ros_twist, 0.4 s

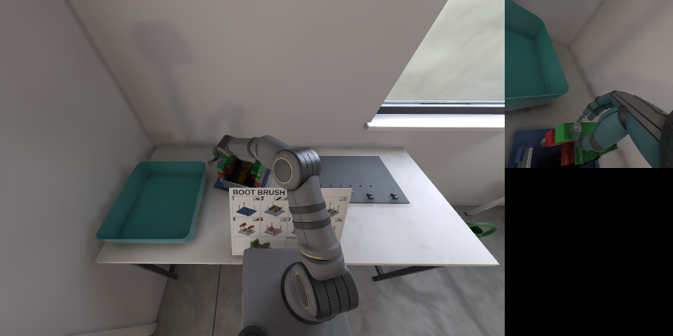R 569 316 144, 3 2 -100, 87 50 4, 33, tips 9 19 104, 20 64 105, 6 64 105. Base. Head 0 50. Camera 17 159 748, 64 0 -77, 0 -100 0

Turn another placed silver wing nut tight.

twist: {linear: {x: 0.010, y: 0.063, z: 0.001}, angular: {x: -0.01, y: 0.00, z: 0.23}}
gripper: {position: 0.040}
thumb: {thumb_x: 0.007, thumb_y: -0.007, thumb_z: -0.001}
index: {index_x: 0.000, index_y: 0.000, index_z: 0.000}
middle: {middle_x: 0.000, middle_y: 0.000, middle_z: 0.000}
cmd_vel: {linear: {x: 0.000, y: 0.000}, angular: {z: 0.000}}
head: {pan: 0.00, tilt: 0.00}
